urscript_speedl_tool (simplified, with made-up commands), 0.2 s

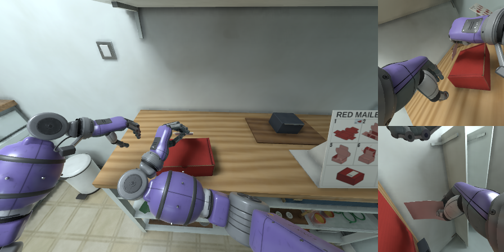R -26 314 344, 70 36 62, -14 -78 61, 0, tips 16 42 123, 20 54 125, 4 53 124, -12 49 122. L -221 349 343, 25 94 23, -70 34 -63, 36, tips 15 -21 124, 21 -72 125, 4 -73 125, -13 -73 122. Base. Head -3 39. Camera 500, 0 63 78, 100 0 0

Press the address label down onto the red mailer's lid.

right: speedl(in_tool([0.029, -0.046, 0.017, -0.01, 0.05, 0.01]), a=5)
right: rq_move(254)
right: set_thumb([0.000, 0.000, 0.000])
right: set_index([0.000, 0.000, 0.000])
right: set_middle([0.000, 0.000, 0.000])
right: set_ring([0.000, 0.000, 0.000])
left: speedl(in_tool([0.006, -0.049, -0.003, -0.34, 0.16, 0.33]), a=5)
left: rq_move(177)
left: set_thumb([-0.001, -0.018, 0.000])
left: set_index([0.000, 0.012, 0.000])
left: set_middle([0.000, 0.000, 0.000])
left: set_ring([0.000, 0.012, 0.000])
set_base([0.000, 0.000, 0.00])
set_head([0.00, 0.00])
